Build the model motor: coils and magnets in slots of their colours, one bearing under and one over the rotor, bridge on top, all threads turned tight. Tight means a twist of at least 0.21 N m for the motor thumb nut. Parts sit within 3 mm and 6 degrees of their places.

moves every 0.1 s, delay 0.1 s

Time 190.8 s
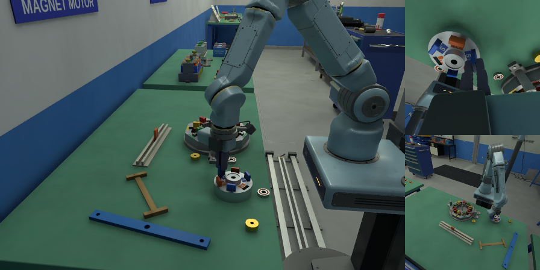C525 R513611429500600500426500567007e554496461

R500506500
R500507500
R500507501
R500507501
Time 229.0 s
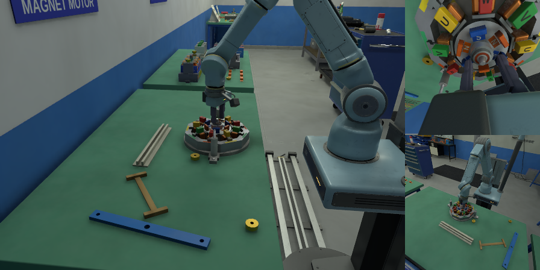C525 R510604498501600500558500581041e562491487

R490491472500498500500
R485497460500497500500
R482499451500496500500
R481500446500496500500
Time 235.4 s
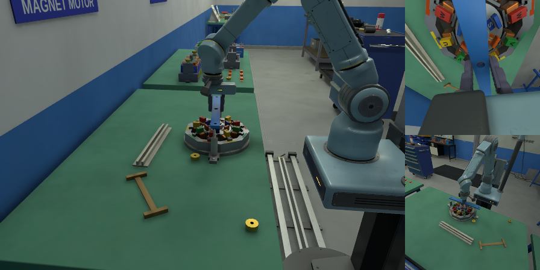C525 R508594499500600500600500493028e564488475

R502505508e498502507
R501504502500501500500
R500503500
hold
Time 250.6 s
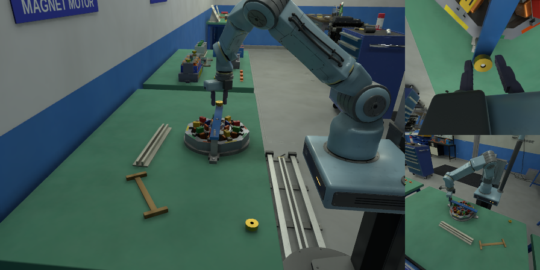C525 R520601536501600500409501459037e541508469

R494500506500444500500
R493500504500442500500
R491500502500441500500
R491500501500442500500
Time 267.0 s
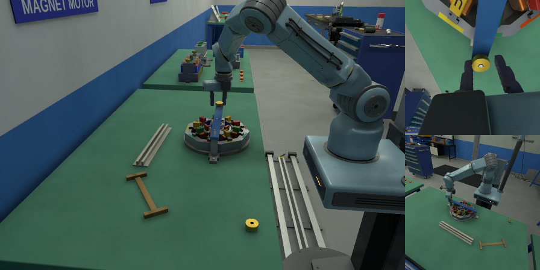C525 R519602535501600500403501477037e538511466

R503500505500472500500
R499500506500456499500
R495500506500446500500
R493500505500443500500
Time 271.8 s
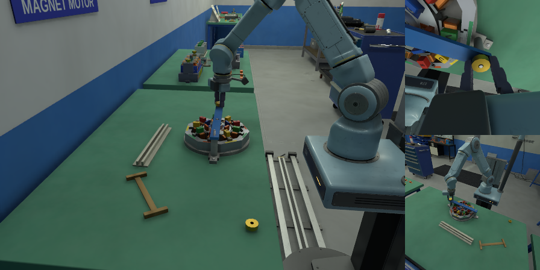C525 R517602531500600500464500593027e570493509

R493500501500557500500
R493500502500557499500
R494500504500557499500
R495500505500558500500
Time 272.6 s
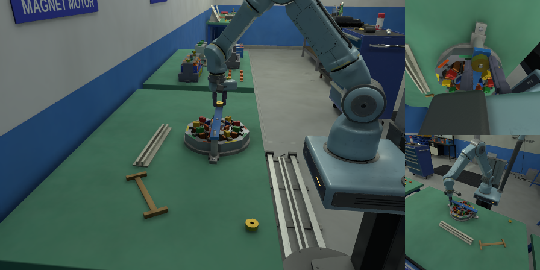C525 R513603533500600500598500520027e559496495

R502500508500556499500
R504500508500557499500
R506500507500557499500
R507500506500558499500
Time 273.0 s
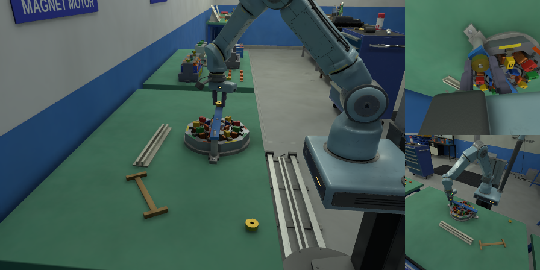C525 R513603536500600500578500437027e554498489

R508500504500556499500
R507500503500548499500
R507500502500538499500
R506500501500529499500
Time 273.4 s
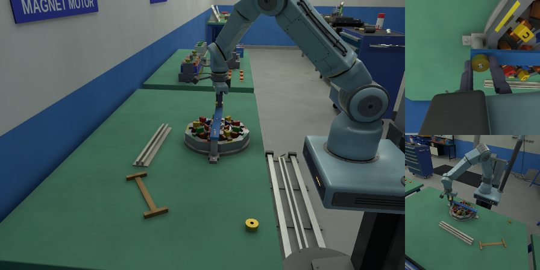C525 R515603538501600500506500400027e548501482

R505500500500523500500
R504499500500518500500
R504499500500515499500
R503499500500511499500
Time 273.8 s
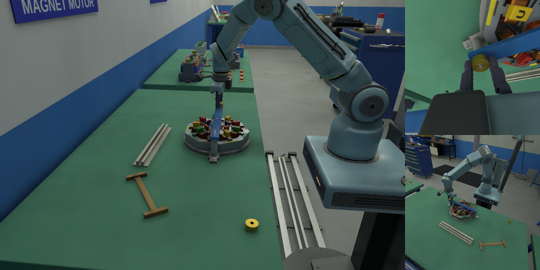C525 R517603538501600500469501405027e546503478

R503499500500509500500
R503499500500505500500
hold
hold
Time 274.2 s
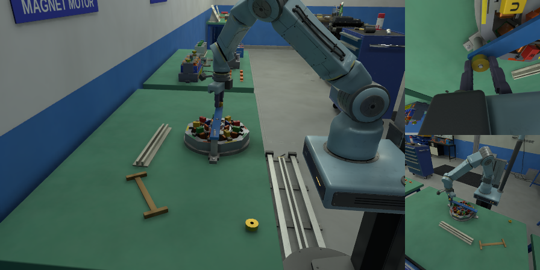C525 R517603537501600501456501410027e545504476

R503499500500508499500
R504499499500515500500
R504499499500517500500
R504499499500514499500
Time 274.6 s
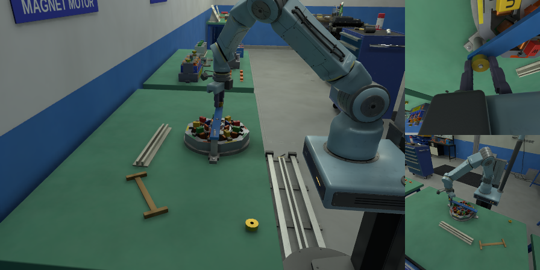C525 R517603537501600501448501415027e544505475

R503499499500508499500
R503499500
hold
hold
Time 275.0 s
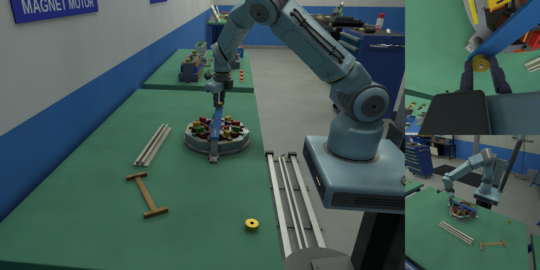C525 R518603537501600501434501425027e543506473

R503499499499508500500
R504499498499516500500
R504499498500517500500e498502496
R504499498500515500500
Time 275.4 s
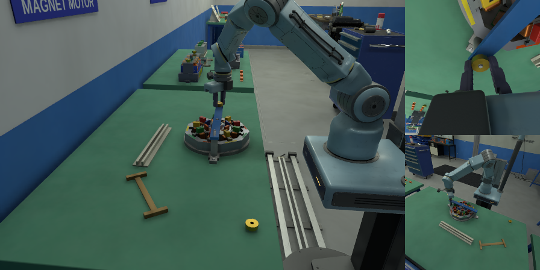C525 R518603537501600501424501435027e542507471

R504499499499510500500
hold
hold
R501500500500500500500
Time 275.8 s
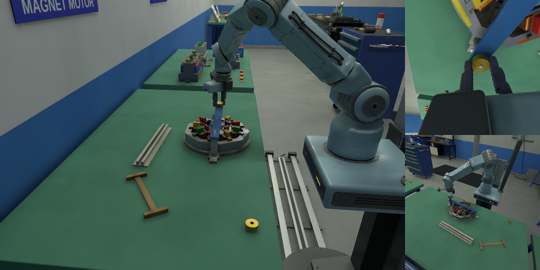C525 R519603536501600500418501443027e541508471

hold
hold
hold
R500500500
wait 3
R500500500500500500511
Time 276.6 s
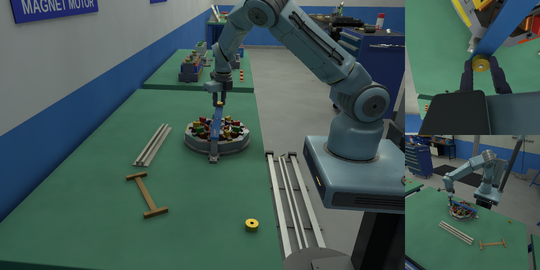C525 R519603536500600501418501443027e541508471

hold
hold
hold
hold
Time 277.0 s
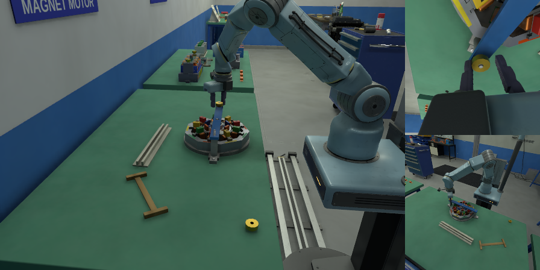C525 R519603536500600501418501443038e541508471

R501497500
R504493500500501499500
R504487499499500499500
R501480496499497500503
R501481488500490500503
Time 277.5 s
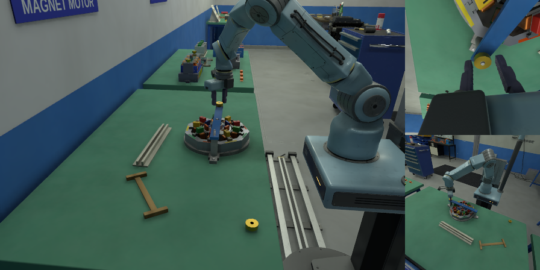C525 R520600536501600500417501444038e543506470

R502490476500480500503
R502497464500470500500
R503499455500463500500
R503499450500459500500
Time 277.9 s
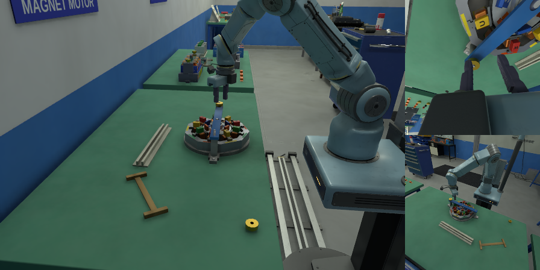C525 R520594527501600500437501422041e550498465

R503500449500457500500
R503500450500457500500
R504500450500458500500
R504500449499458499500
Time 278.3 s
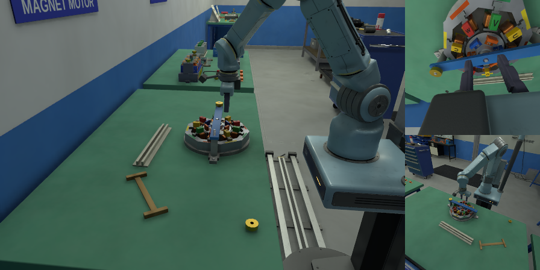C525 R521594504500600501497501400041e563489458

R504500449499457499500
R504500451500458500500
R504500450500458500500
R503500450500458500500
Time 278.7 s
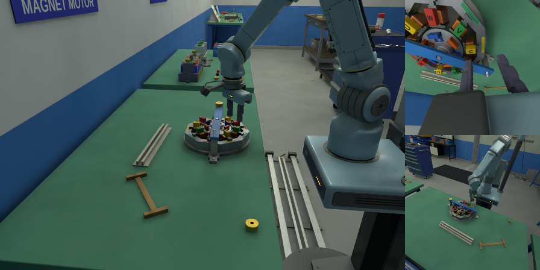C525 R523594482501600501559500419041e572484454

R504500450499458500500
R504499450499458500500
R504500450500458500500
R504500449500457500500
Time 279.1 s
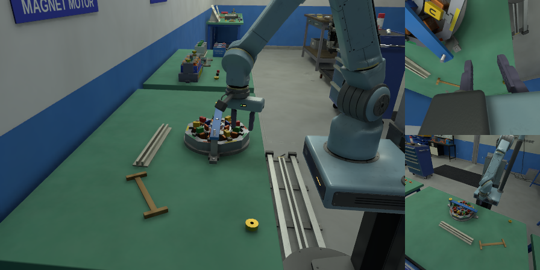C525 R524594460500600500596500472041e578482450

R504500450500458500500
R504500449500457500500
R504500450500458499500
R504500451500458499500
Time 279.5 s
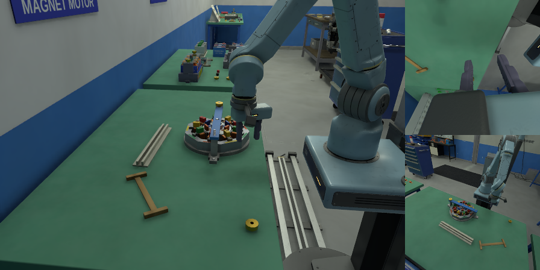C525 R526594437500600501593500537041e580482445

R503501450499458500500
R504505449499457500500
R504511449500457500500
R504521450500458500500
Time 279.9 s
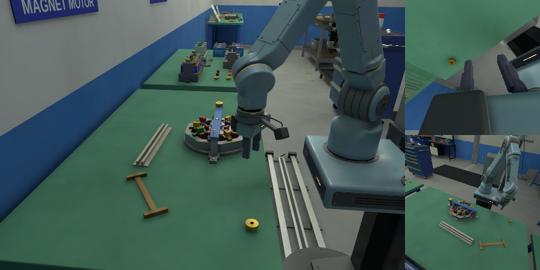C525 R527595415500600500551499586041e578484440

R504531451499458500500
R504536454499461500500
R504536459500465501500
R503530468500473501500
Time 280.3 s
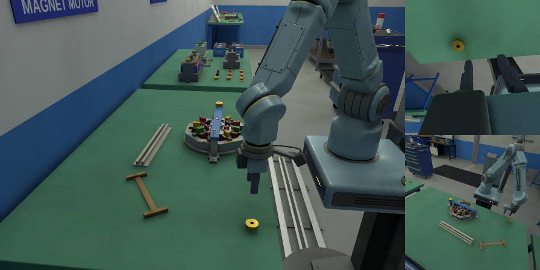C525 R529607393501600500490500600041e569494429

R502522480499483500500
R500513491499492500500
R500507496500497500500
hold
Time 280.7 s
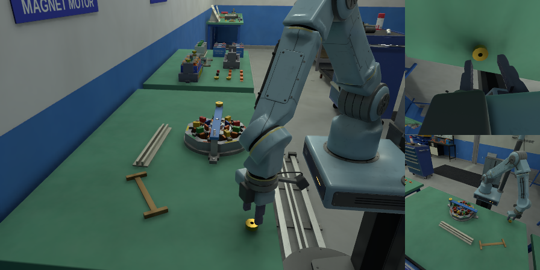C525 R530617383500600500461500592041e563502422

hold
hold
hold
R499503501500499500500
R499507501
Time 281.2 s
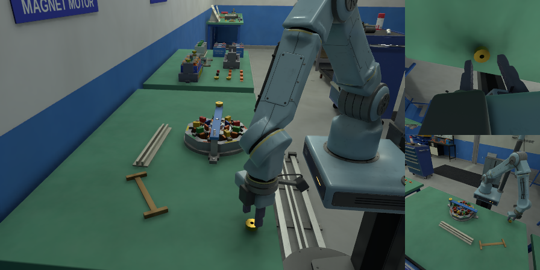C525 R530618383500600500461500592041e563503421

R499511501500499500500
R500513501
R500510502
R499506501500500500460
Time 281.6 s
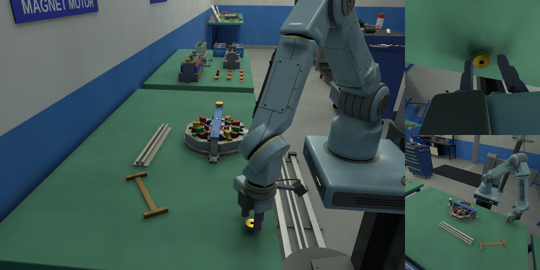C525 R529622383500600500460500591041e561505420

R499502501
hold
hold
hold
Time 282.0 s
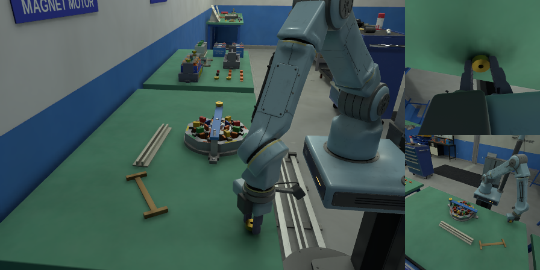C525 R529624384500600500460500591027e560506420

hold
hold
R500497501500499500500
R500493504500497500500
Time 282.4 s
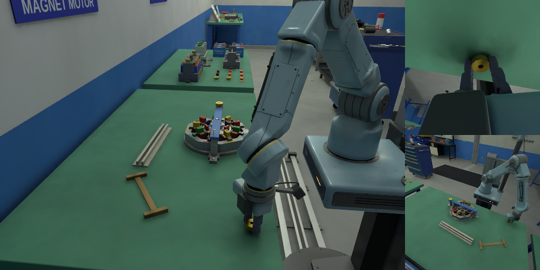C525 R529624384500600500460500591027e560506420

R498483512500491500500
R495473522500484500500
R491463535500474500500
R489458546500466500500
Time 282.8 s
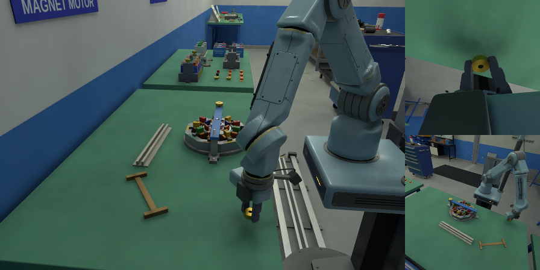C525 R528617389500600500447500585027e561501426

R489461549500464500500
R490465548500464500500
R490472548500464500500
R489480549500463500500
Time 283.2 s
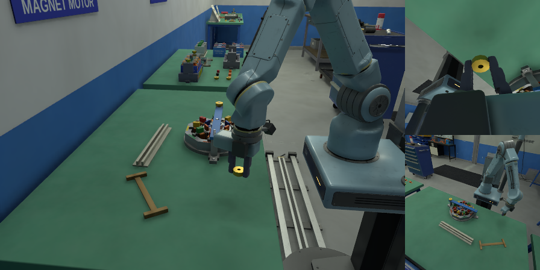C525 R524601407500600500415500553027e565489449

R488489549500463500500
R488496550500462500500
R489499551500461500500
R488500552500461500500
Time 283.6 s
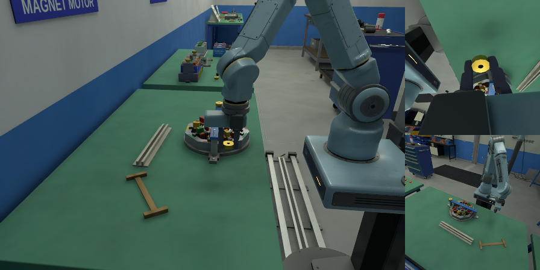C525 R519594432500600500400500492027e567486466

R488500552500461500500
R488500552500460500500
R489500551500462500500
R491500544500467500500
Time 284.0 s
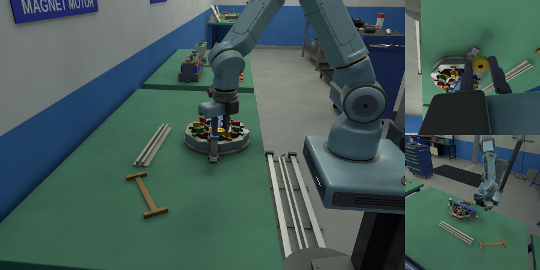C525 R514594455500600500422500437027e567487483

R492501534500474500500
R494504522500482500500
R497507512501490500500
R499506505501496500500
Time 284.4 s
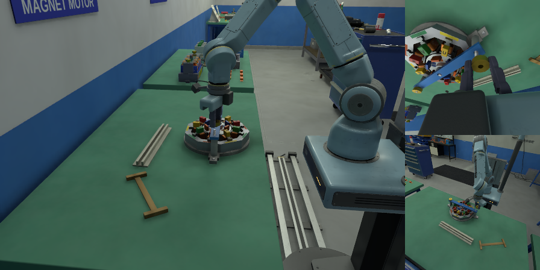C525 R510594471500600499454500411027e567489494

R500505501500499500500
hold
hold
hold
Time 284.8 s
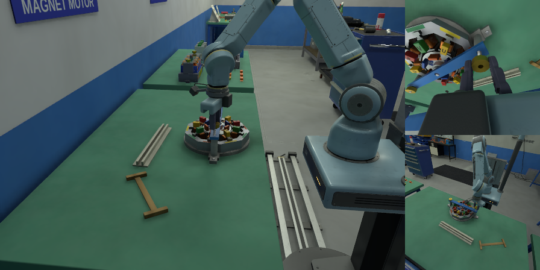C525 R510597472500600500457500410027e566490495

hold
R500502499
R500503499
R500505500
R500505500
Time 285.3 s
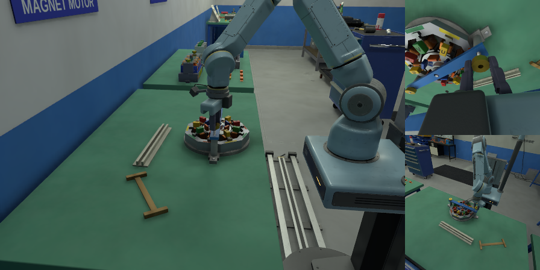C525 R510597472500600500457500410027e565491495

R500505500
R500506500499499500500
R500506500
R500505500500500500500
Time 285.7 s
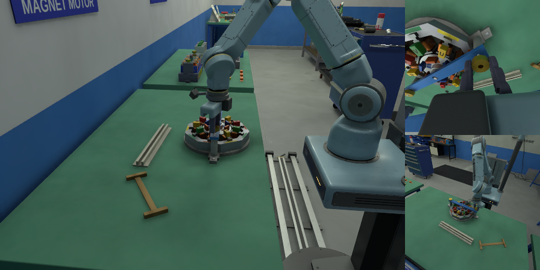C525 R510600472500600500457500410027e564492496

R500504499
hold
hold
R502501499500514500500
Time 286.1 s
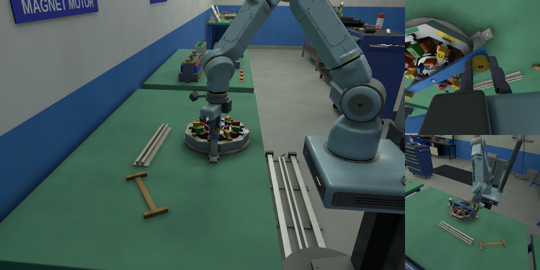C525 R510601472500600500457500410027e563493496

R504500498500530500500
R505500496500543500500
R505500495500553500500
R504500494500557500500
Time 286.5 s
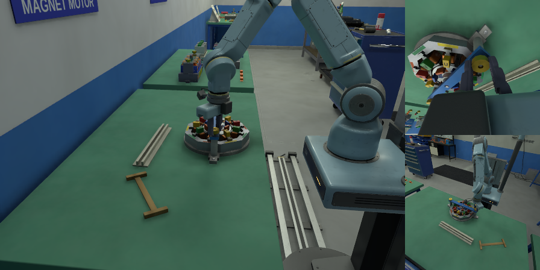C525 R511601471500600500426500433027e564491491

R503500493500556500500
R501500493500557500500
R500500493500557499500
R499500494500556499500
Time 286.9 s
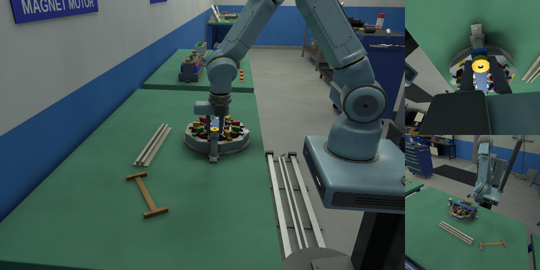C525 R512601468500600500401500513027e564488482

R497500494500557500500
R496500495500558500500
R495500496500557499500
R495500498500557499500
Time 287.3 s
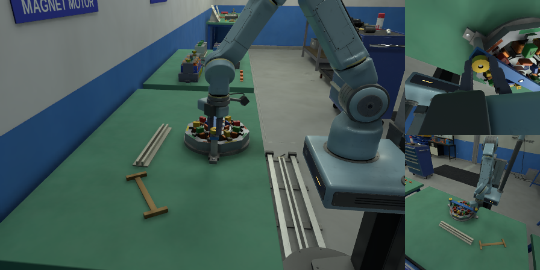C525 R510602466500600500445500584027e563488473

R494500499500557500500
R495500500500556500500
R495500502500556500500
R495500503500557500500
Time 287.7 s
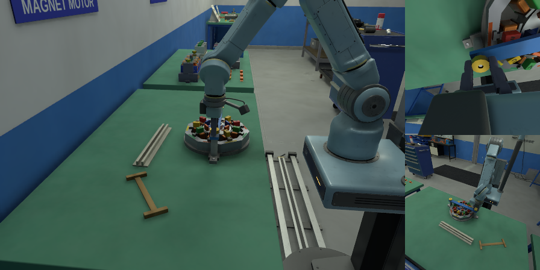C525 R508602465500600501527499596027e562489464

R496500504500558500500
R497500505500557500500
R498500506500556500500
R500500506500556500500
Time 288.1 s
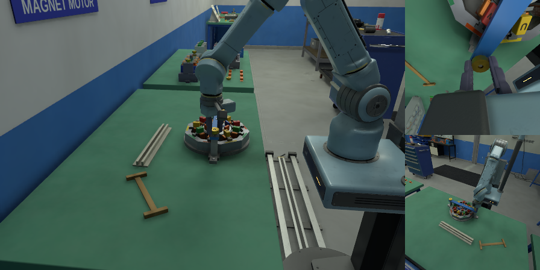C525 R506602467500600501591499541027e561490457

R501500506500557500500
R502500506500556500500
R504500506500557500500
R505500505500555500500
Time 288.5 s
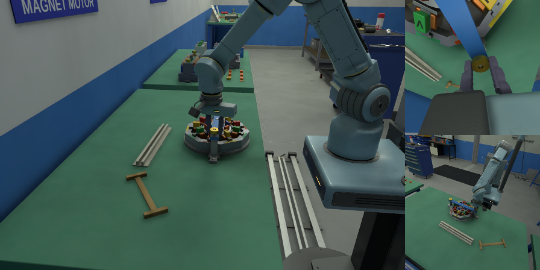C525 R506602470501600501590500457027e560493449

R506500504500556500500
R507500503500557500500
R507500502500556500500
R507500500500556500500e501509476
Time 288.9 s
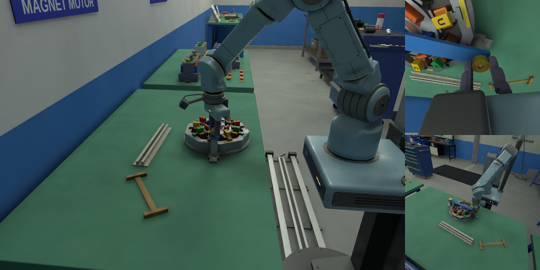C525 R508602472501600500527500404027e560496439

R507499499500554500500
R506499499500547500500
R505499498500536500500
R503499499500520500500
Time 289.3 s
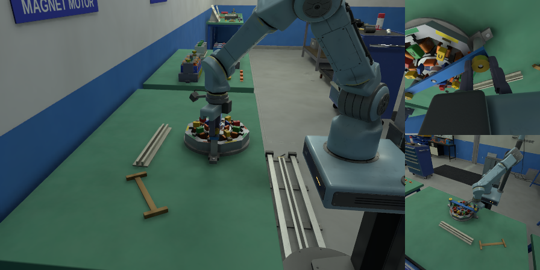C525 R511602472501600500450501413027e560501429

R501499500500507500500
hold
hold
R501499501500499500510
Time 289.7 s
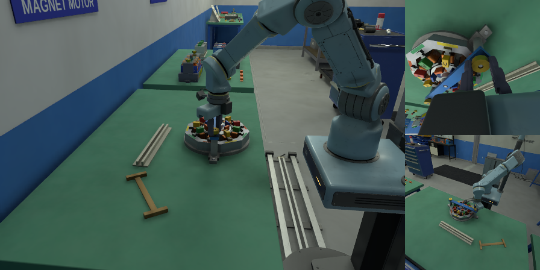C525 R511602471501600500435501424027e560503426

hold
hold
hold
R500501501500495500500
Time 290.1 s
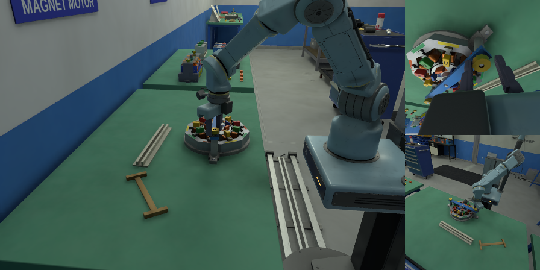C525 R511601471501600500435501424037e560502426

R500500503500485500500
R498500505500471500500
R495500504500455500500
R492500502500446500500
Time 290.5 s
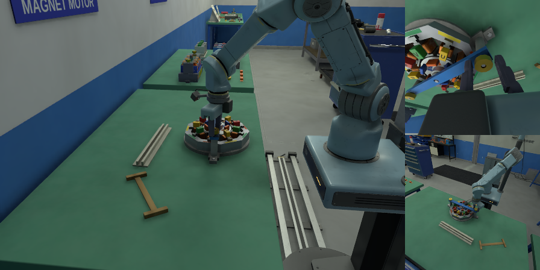C525 R511602473501600500463501407037e560500430

R491500500500442500500
R491500498500442500500
R491499497500442500500
R493500495500443500500
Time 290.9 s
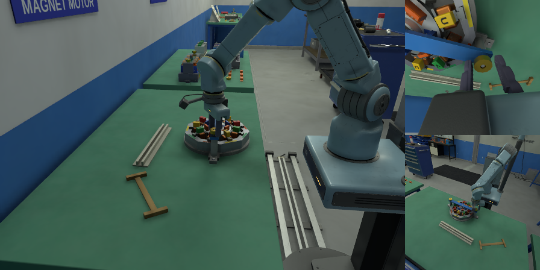C525 R507602473501600501549500413037e559495441

R495500493500443500500
R496500492500442500500
R497500492500443500500
R500500491500443500500
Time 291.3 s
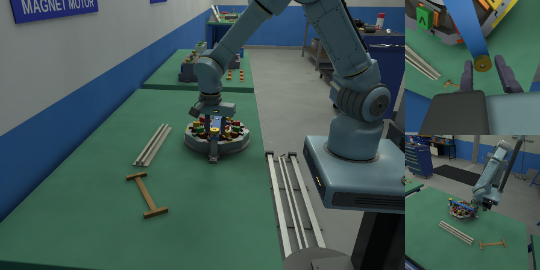C525 R505602470500600501598500482037e560492451

R502500491500443500500
R504500492500443499500
R505500493500443499500
R506500494500442500500
